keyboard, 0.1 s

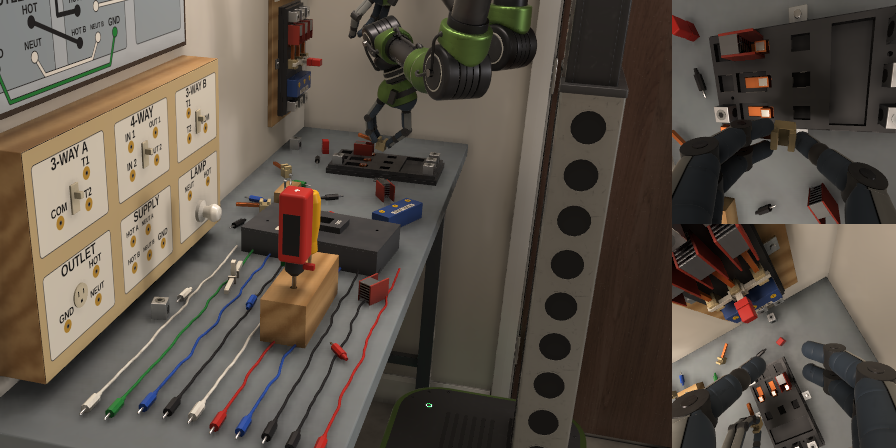R 70 343 2081, -44 89 12, 58 17 80, 33, tips 0 -25 145, 12 25 147, -12 24 147. L 129 547 1875, -22 96 17, 89 27 -37, 17, tips 0 17 146, 12 -18 146, -12 -17 146. Base. Camera 1492, 1 38 93, 100 -4 0

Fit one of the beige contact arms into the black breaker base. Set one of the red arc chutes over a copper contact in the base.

R> x1 L> d7 f7 w21 k2 q2 l2 x14
